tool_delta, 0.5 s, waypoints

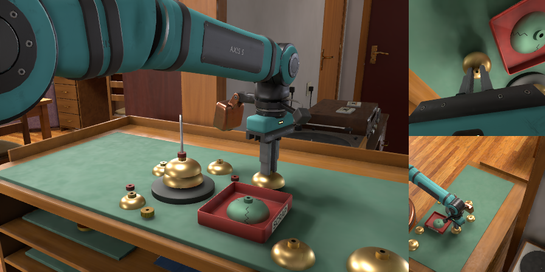R 138 283 709, 0 100 0, -70 -1 -71, 15. Camera 341, 0 28 96, 100 1 0

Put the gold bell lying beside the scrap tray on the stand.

R430575350501500461485
